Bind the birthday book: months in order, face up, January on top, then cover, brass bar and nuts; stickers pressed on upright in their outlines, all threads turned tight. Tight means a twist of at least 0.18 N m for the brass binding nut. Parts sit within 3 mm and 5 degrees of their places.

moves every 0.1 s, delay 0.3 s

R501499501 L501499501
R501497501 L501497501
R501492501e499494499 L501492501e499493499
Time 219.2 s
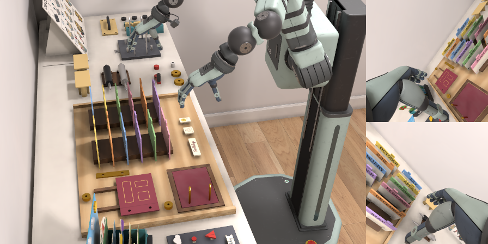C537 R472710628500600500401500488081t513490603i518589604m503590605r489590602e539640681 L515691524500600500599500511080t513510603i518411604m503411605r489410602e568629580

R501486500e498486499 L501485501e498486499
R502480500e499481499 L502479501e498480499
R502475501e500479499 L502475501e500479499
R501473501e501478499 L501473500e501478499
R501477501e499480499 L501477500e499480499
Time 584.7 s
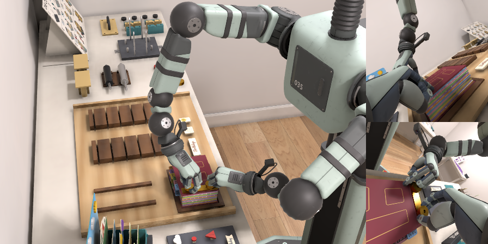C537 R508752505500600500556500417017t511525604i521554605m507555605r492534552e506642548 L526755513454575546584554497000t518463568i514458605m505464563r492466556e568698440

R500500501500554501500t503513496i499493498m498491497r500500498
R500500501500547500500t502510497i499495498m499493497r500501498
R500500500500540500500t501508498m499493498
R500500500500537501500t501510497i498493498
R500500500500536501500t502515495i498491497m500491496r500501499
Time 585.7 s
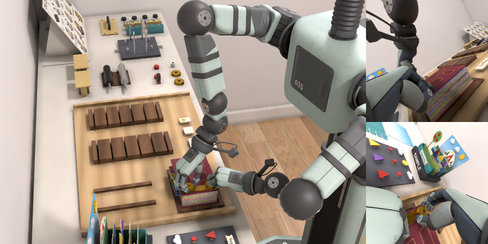C537 R509752505501600500414501450017t513524604i520554605m505553605r492536547e513641535 L526755513454575546584554497000t518463568i514458605m505464563r492466556e568698440

R499500500500549501500t503517495i499492498m500492497
R499499500500554500500t503516495i499494498m500493497
R499500501500556500500t503513496i499495499m500494498
R499500501500556500500t503511497i499496499m500495498e509514488
R499500502500556500500t503510497m500496498e510512488
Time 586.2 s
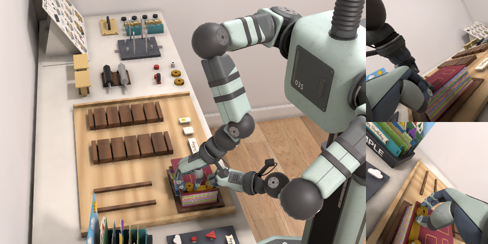C537 R508752505500600500405500531017t512524604i520554605m505554605r492536547e521649521 L526755513453575546584554497000t518463568i514457605m505464563r492466556e568698440

R499500502500549500500t502507499i500498499m500497499e508510491
R499499501500528499500t500502500i500499500m500499500
R499499501500503499500t500501500i500501500m500500501
R499500501500474500500t501500500m500500499
R500500501500454500500t501499500i500501500m500501500
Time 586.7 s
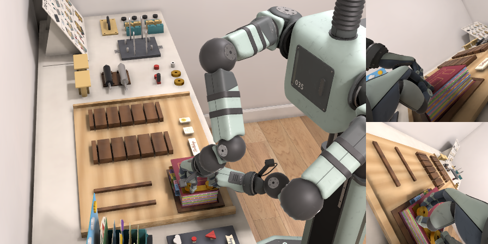C537 R508752505500600500461500592020t511522604i520555605m505555606r492536547e525654516 L526755513454575547584554497000t518463568i514457605m505464563r492466556e568697440

R501500501500447499500i500502500m500501499e496485507
R501500501500446500500t500497500i500504500m500503500e485491516
R500499501500446500500t500495500i500505500m500506500r500499503e484490518
R501499500500448500500t500495499m500505500r500499504
R501499500499453500500t500498500r500499504
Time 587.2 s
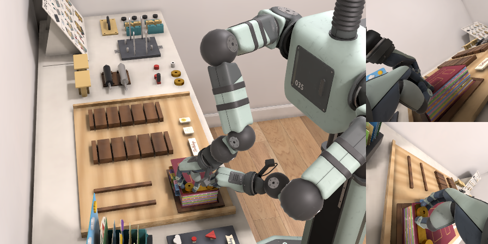C537 R508753505500600500404500528025t512520605i520557605m505557605r492536547e523648519 L526756513454575547584554497000t518463568i514457605m505464563r492466556e568698440

R501500501499458500500i500501500r500499505
R501500501500461500500t501501500i500501500r500499504
R500499502500464500500r500499504
R500499502500466500500
R500499501500466500500r500500501
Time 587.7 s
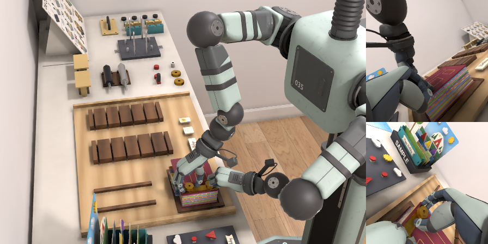C537 R509753505501600500411501455032t512517604i520561605m505561605r492534553e515641531 L526755513454575546584554497000t518463568i514458605m505464563r492466556e568698440

R501500500500464500500e484501535
R500499500499462500500
R500499500499459500500
R501499500500452500500
R501499500500447500500
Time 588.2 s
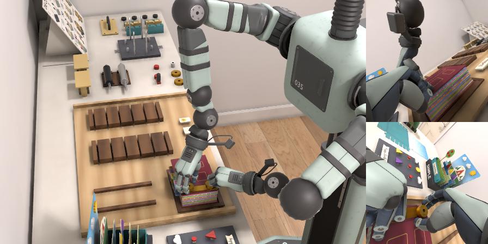C537 R508752505500600500457500410031t513517604i520561605m505561605r492534555e507639550 L526755513454575546584554497000t518463568i514458605m505464563r492466556e568698440

R501499500500445500500
R501500501500445500500
R502500501500445500500
R502499501501445499500
R502499500501445500500
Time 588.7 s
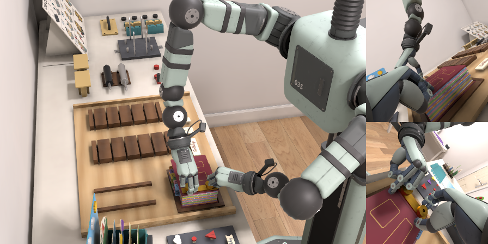C537 R508752505499600500550500414031t513517604i520561605m505561605r492534555e506641548 L526755513454575546584554497000t518463568i514458605m505464563r492466556e568697440

R501500500500445500500
R501500500501446500500
R501499501501455500500
R502499501500475500500
R501499501500493500500
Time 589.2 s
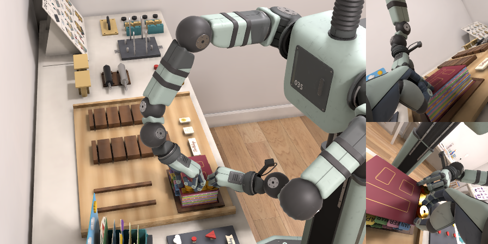C537 R508752506500600499600500499031t513517604i520561605m505561605r492534555e513650531 L526755513454575546584554497000t518463568i514458605m505464563r492466556e568698440

hold
hold
R501500501t500502500i500498500m500497500
Rt500504500i500495500m500495500
R501500501500501500500t500504500m500495500
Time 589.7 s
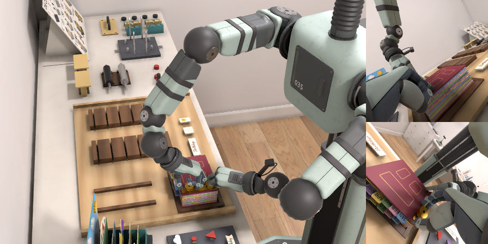C537 R508752506500600500598500521031t513517604i520561605m505561605r492534555e515652527 L526755513454575546584554497000t518463568i514458605m505464563r492466556e568698440

R501499501500505500500t500504500i500495500m500495500
R501500502500523500500t500504500i500496500
R501500502500543500500m500499499
R501500502500553500500t500505499i499498499m500496498
R500500501500554500500t502518494i498492497m500489495r500500498
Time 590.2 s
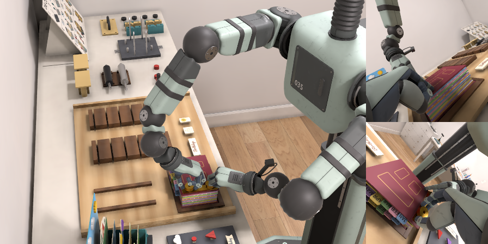C537 R508752506500600500600500506021t513522604i520555605m505556606r492534555e514651530 L526755513454575546584554497000t518463568i514458605m505464563r492466556e568698440

R500499500499554500500t504529488i498486495m499482493
R500499500499555501500t504528487i498486495m499482492r500500497e490486532
R500499500500555501500t503527488i498485495m499481492
R499499500500554500500t502525489i498487495m499482492r500500498
R499499500500554500500t501522491i498488496m499483493r500500498
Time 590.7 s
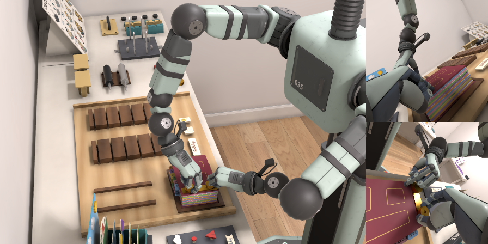C537 R509752506500600500558500418016t514526604i520553605m505556605r492534553e506642547 L526755513454575546584554497000t518463568i514458605m505464563r492466556e568697440

R498499500500554501500t500518493i498491497m499486495r500500498
R498499501500547501500t500514495i499493498m500488496r500500498
R498500501500541501500t499512496i499494498m500490496r500500498
R498500501501538501500t499509498i499495499m500491497r500500498
R498500501501535501500t499507498i499496499m500492497r500501498
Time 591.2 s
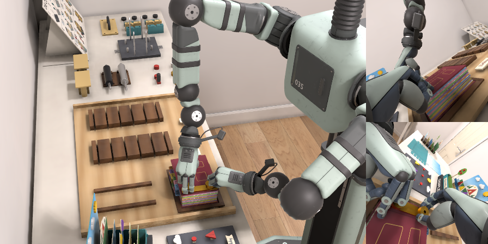C537 R509752505501600500465500406016t514526604i520553605m505556606r492534550e506639551 L526755513453575546584554497000t518463568i514457605m505464563r492466556e568697440

R498500502501534501500
R499500502500533501500i499497499
R498500502500537501500t500509497r500501499
R498500502501541500500t501513496i499496498m499490496
R499499502501544500500t502515495i499495498
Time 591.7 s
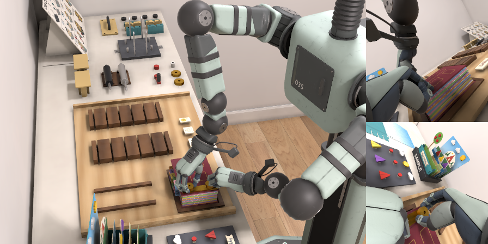C537 R509753504501600499415500448018t512524604i520552605m506556606r492535548e513640535 L526755513454575547584554497000t518463568i514457605m505464563r492466556e568697440

R499500503501549501500t502517495m499489496r500501499
R499500503501553501500t503520493i499494498m499488495 Li500497500
R499499503501555500500t504521493
R500499504500556500500t504520493e508515489
R500499504500556500500t505519494e509514489 Li499497500
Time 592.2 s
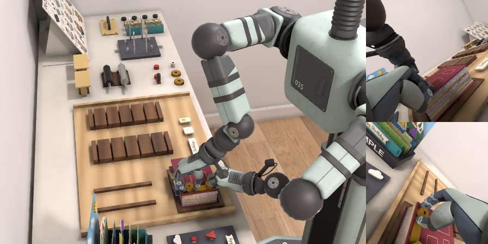C537 R508753504500600499405500531018t511523604i520551604m506555605r492536547e521649521 L526755513454575547584554497000t518463568i514457605m505464563r492466556e568697440

R501499504500549500500t504513496i499497499m499492497e508512491 Li499497500
R501499503500528500500t501503500i500499500m500498500 Li499497500
R502499502500502499500t499499500i500501500m500501500
R502499502500473499500i500501500m500502500
R502500501500453500500t499500500i500501500m500502500
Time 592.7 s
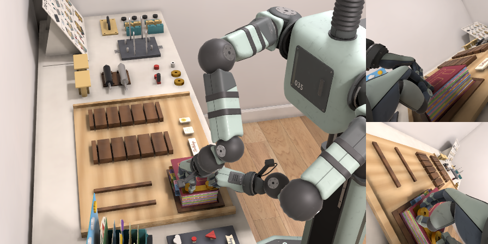C537 R507752505499600500462500592017t512523604i520551604m506555605r492536546e525655517 L526755513454575547584554497000t518463568i514458605m505464563r492466556e568698440

R502500501500446500500t498500499i500501500m500502500e498484505
R501500500500445499500t498498499i500504500m500504500e486492515
R501500500500444500500t500496500i500507500m500505500r500499503e481494520
R501500501500447500500t501495500i499507500r500498505
R501499501500452500500t502498501i499505501m500502500r500498506
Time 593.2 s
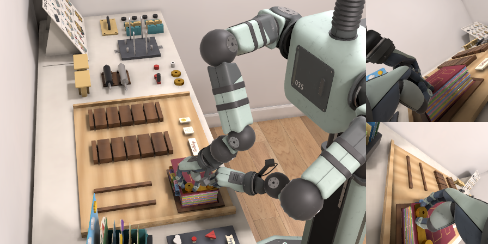C537 R508752505500600500404500529025t510520604i521555605m506559605r492536546e523648519 L526756513453575547584554497000t518463568i514457605m505464563r492466556e568698440

R501499501499457500500r500498505
R501499501499461500500r500499504
R500499501500465500500t501501500r500500503
R500499501500467500500
R501500501500466500500
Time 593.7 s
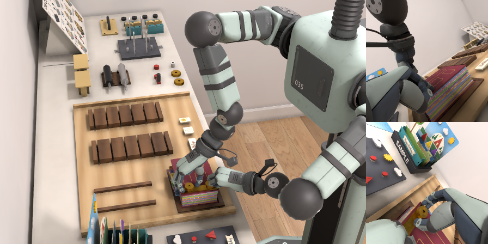C537 R509752505500600500414500448032t512517605i520561606m506562605r492533554e514641533 L526755513454575546584554497000t518463568i514457605m505464563r492466556e568697440

R501499501500464500500
R500499500500462500500
R500499500500459500500e492504521
R500499500500452500500
R501499500499447499500
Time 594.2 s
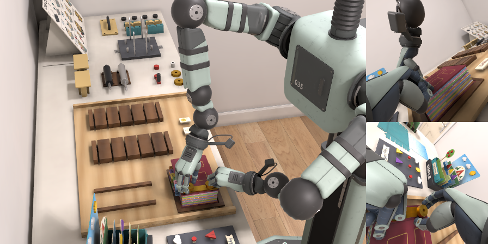C537 R508752506500600501465501406031t513517605i520561606m506562605r492534555e507638549 L526755513454575546584554497000t518463568i514457605m505464563r492466556e568697440

R501500500499445499500
R501500501500445500500
R502499501500446500500
R502499500501445500500
R501499500501446500500
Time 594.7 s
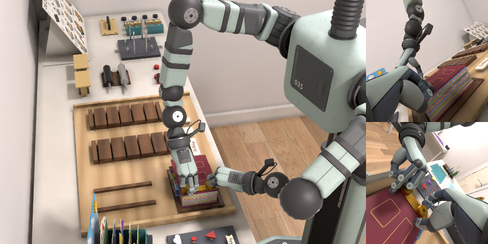C537 R508752506500600499551500414031t513517605i520561606m506562605r492534555e506641549 L526755513454575546584554497000t518463568i514458605m505464563r492466556e568697440

R502500500501446500500
R502500501500445500500
R501499501500454500500
R501499501501476500500
hold
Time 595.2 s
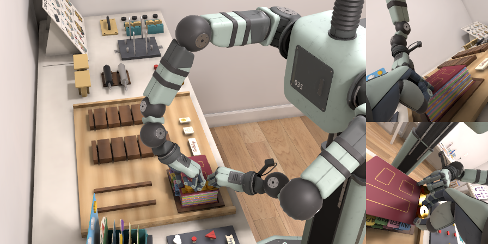C537 R508752506500600499600500508031t513517605i520561606m506562605r492534555e513650531 L526755513454575546584554497000t518463568i514458605m505464563r492466556e568697440

hold
hold
R501499500t500503500i500497500m499497500
R501498500t500505500i500494500m499494500
Rt500505500
